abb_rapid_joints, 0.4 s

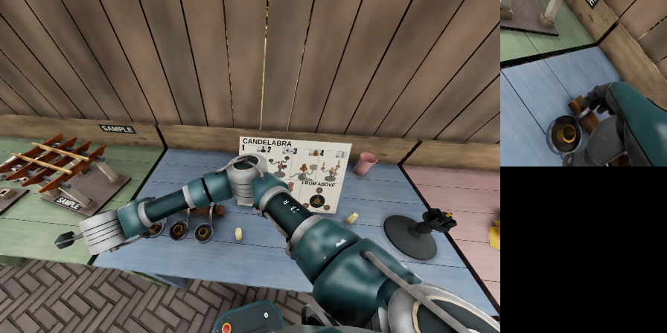R joints 73 -11 -97 88 -146 93 -83, 452 253 126, 5 -2 -100, 100 6 5, 80, tips 15 -1 124, 21 94 125, 4 95 125, -12 95 122, -28 96 107. Torso joints 762. Base. Camera 131 -19 663, 66 -17 -74, -25 -97 0
MoveAbsJ [73.2,-10.9,-96.9,88.2,-145.9,92.7,-82.7], vmax, fine, tool0;
g_MoveTo 80.4;
Set_thumb [14.9,-0.8,124.5];
Set_index [21.1,94.4,125.2];
Set_middle [4.0,94.8,125.3];
Set_ring [-12.4,95.3,121.7];
Set_little [-28.1,95.8,106.5];
Set_torso [762.3];
Set_base [0.0,0.0,0.0];

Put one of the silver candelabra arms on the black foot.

MoveAbsJ [71.7,-11.1,-98.2,86.9,-147.5,91.1,-82.3], vmax, fine, tool0;
g_MoveTo 80.3;
Set_thumb [15.0,-1.1,124.4];
Set_index [21.0,93.8,125.2];
Set_middle [4.0,94.5,124.9];
Set_ring [-12.5,95.3,121.7];
Set_base [0.1,0.0,0.0];
